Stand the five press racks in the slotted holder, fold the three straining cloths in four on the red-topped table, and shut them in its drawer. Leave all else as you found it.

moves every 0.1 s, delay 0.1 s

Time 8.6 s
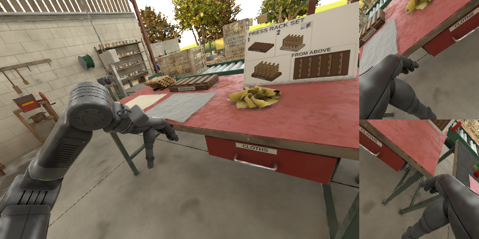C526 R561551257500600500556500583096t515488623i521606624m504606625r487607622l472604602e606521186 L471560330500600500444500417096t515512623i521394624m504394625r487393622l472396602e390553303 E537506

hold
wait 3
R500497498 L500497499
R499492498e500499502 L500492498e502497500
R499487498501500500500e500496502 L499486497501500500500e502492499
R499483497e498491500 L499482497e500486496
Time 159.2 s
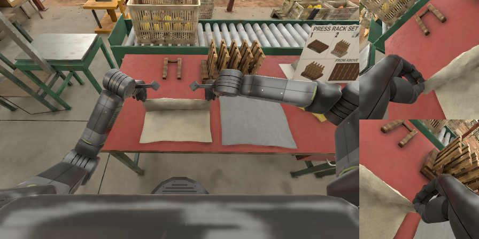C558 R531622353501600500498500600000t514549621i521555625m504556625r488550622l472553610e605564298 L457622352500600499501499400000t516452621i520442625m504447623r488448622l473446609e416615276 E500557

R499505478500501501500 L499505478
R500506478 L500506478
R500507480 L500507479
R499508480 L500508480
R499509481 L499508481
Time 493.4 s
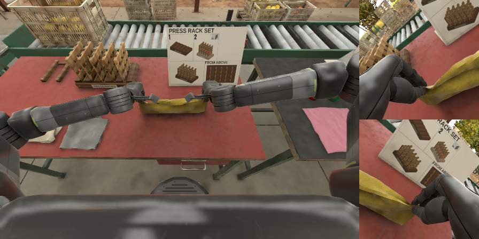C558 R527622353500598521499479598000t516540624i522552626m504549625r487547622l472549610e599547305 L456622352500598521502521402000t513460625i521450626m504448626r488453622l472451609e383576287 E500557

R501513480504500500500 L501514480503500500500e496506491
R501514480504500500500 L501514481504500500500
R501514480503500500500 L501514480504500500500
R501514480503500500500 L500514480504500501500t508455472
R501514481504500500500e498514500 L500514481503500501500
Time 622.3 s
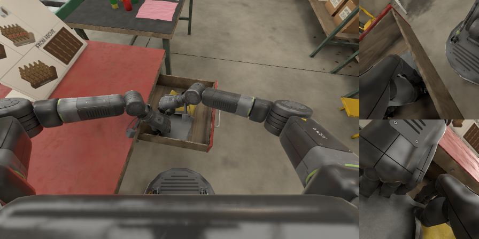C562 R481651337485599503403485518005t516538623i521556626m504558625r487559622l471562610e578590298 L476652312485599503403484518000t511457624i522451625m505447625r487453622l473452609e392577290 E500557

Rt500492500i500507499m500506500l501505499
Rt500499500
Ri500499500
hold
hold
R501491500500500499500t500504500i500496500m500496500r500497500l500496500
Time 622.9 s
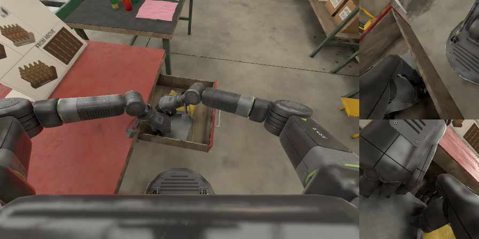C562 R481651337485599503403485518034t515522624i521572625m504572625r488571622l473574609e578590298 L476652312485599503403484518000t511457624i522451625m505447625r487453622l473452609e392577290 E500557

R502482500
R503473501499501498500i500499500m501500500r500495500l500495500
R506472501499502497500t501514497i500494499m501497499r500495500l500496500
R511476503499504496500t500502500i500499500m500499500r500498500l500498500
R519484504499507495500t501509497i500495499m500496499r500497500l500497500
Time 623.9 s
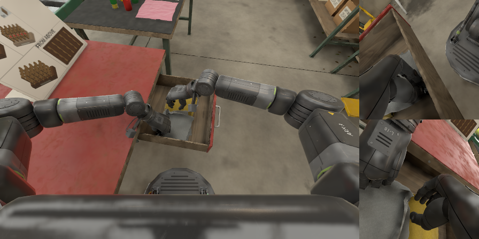C562 R496638340496600501407496537025t515527625i521567625m504567625r488568622l473569609e590581298 L476652312485599503403484518000t511457624i522451625m505447625r487453622l473452609e392577290 E500557

R523500495499516498500
R521501495499516499500
R520503496500516499500
R518505495499515499500
R516505496499515499500
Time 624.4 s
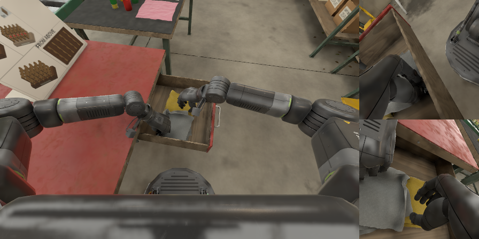C562 R507639338499600501421498561026t515526625i521567626m504567625r488568622l473570609e599583291 L476651312485599503403484518000t511457624i522451625m505447625r487453622l473452609e391577290 E500557

R512505496500513499500
R508504497500509499500
R504501498500505500500
hold
hold
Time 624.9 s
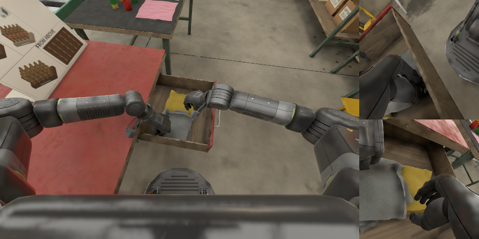C562 R513641337499600500434500576026t515526625i521567626m504567625r488568622l473570609e601586287 L476651312485599503403484518000t511457624i522451625m505447625r487453622l473452609e391577290 E500557

R500501499500502499500
R500502498500505499500
R501504497500509500500
R501504497500512500500
R501505497500513500500
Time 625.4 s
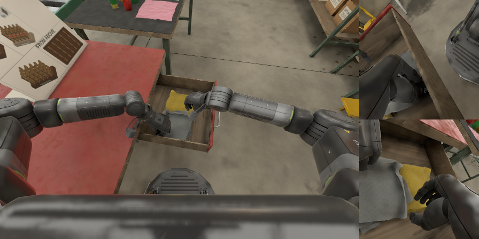C562 R513642336500600500440500580026t515526625i521567626m504567625r488568622l473570609e601588286 L476652312485599503403484518000t511457624i522451625m505447625r487453622l473452609e391577290 E500557

R501505497500513500500
R502506497500513499500
R501505497500513499500e493508499
R501503498501511500500
R501502498500508500500
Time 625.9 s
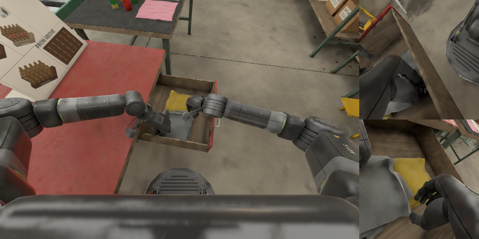C562 R514645335500600500460501592026t515526625i521567626m504567625r488568622l473570609e598593285 L476651312485599503403484518000t511457624i522451625m505447625r487453622l473452609e391577291 E500557

hold
hold
hold
R499502499501501500500
R498504499501503500500
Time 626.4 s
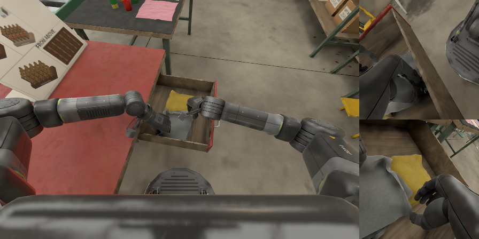C562 R514646335500600500467501594026t515526625i521567626m504567625r488568622l473570609e597594284 L476652312485599503403484518000t511457624i522451625m505447625r487453622l473452609e392577291 E500557

R497508498500505500500
R497509498500505500500
R498511498500504500500
R500511499501502500500
R500509499
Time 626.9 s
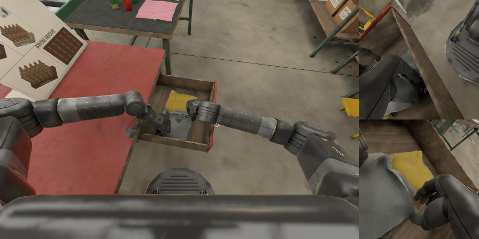C562 R513651335500600500474500597026t515526625i521567626m504567625r488568622l473570609e594598283 L476652312485599503403484518000t511457624i522451625m505447625r487453622l473452609e392577291 E500557

R500506499
R500503499
hold
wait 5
Rt500506500i500495500m500496500r500495499l499497500
Rt500507500i500494500m500495500r500494499l499496500
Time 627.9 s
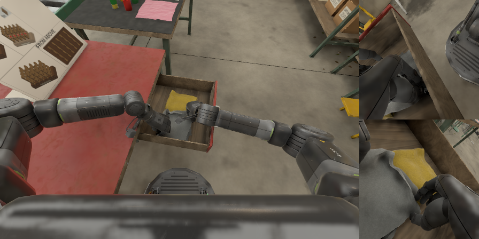C562 R513654334500600500474500597026t515526625i521567626m504567625r488568622l473570609e593599282 L476652312485599503403484518000t511457624i522451625m505447625r487453622l473452609e392577291 E500557

Ri500494500m500495500r500494500l500495500
Rt500506500i500494500m500494500r500495500l500495500
Rt500505500i500494500m500495500r500495500l500495500
Rt500505500i500494500m500494500r500495500l500495500
Rt500505500i500493500m500494500r500495500l500495500
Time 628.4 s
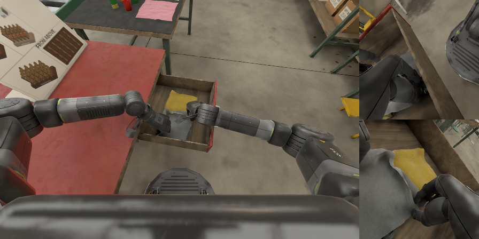C562 R513654335500600500474500597009t515535625i521559626m504559626r488560622l472563609e593599282 L476652312485599503403484518000t511457624i522451625m505447625r487453622l473452609e392577291 E500557

Rt500505500i500493500m500494500r500495500l500495500
Rt500506500i500493499m500494500r500495500l500495500
Rt500507500i500493498m500494500r500495500l500495500
Rt500507499m500494499r500495500l500495500
Rt501507497i500493498m500498499r500495500l500494500
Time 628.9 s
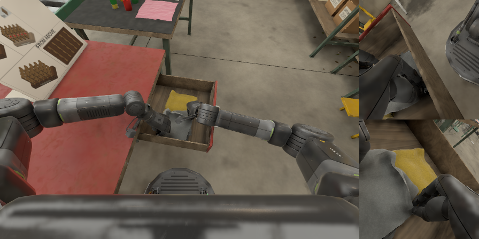C562 R513654335500600500474500597000t514539626i521552626m504551626r488552622l472555609e593599282 L476652312485599503403484518000t511457624i522451625m505447625r487453622l473452609e392577291 E500557

Rt503527489i498483493m500493496r500496500
Rt506543478i497475488m501489494
Rt508549472i496473485m501487493
Rt509544473
Rt509541474
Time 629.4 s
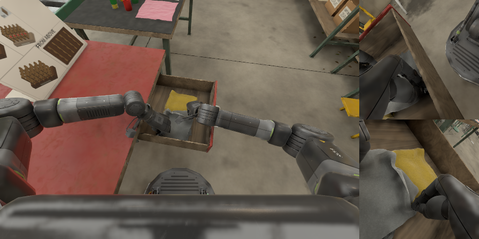C562 R513654335500600500474500597000t512548623i521546624m503549626r487547622l472549609e593599282 L476652312485599503403484518000t511457624i522451625m505447625r487453622l473452609e392577291 E500557

Rm501484491
hold
hold
Rm501484491
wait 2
R500496500t509540474
R499494500500499500500
R498490501500498500500
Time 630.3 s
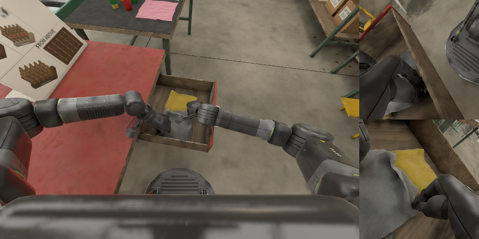C562 R513653335500600500474500597000t512550623i521546624m503550627r487547622l472549609e593599282 L476652312485599503403484518000t511457624i522451625m505447625r487453622l473452609e392577291 E500557

R498488501500498500500
R498487501500498501500
R499488500500498501500
R499490500500498500500e502493506
R499492501
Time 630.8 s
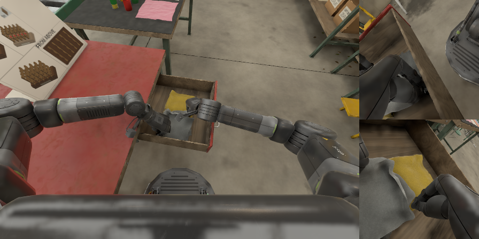C562 R512648335500600500470500596000t512550623i521546624m503550627r487547622l472549609e594597284 L476652312485599503403484518000t511457624i522451625m505447625r487453622l473452609e392577291 E500557

R499495500500499500500t502493501i500504501m500500499r500504500l500504500
Rt501493501i501504502
Rt501493500i501504501m500501499l500503500
Rt501501498i501499500m500499499
Rt501499500i501501501
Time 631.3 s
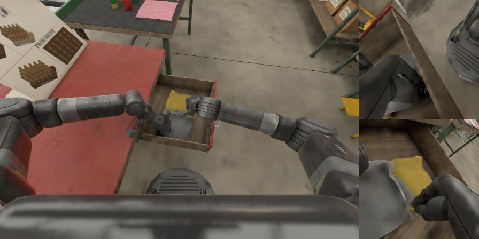C562 R511646335500600500469500595000t512545623i522548625m503551626r487551622l473553609e594595285 L476651312485599503403484518000t511457624i522451625m505447625r487453622l473452609e391577290 E500557

Rt501500500
hold
Rt500499500m500500501
hold
Ri501503501
Rt500499500
hold
Rm500500499
hold
Ri500499500
Rt500501500m500499500
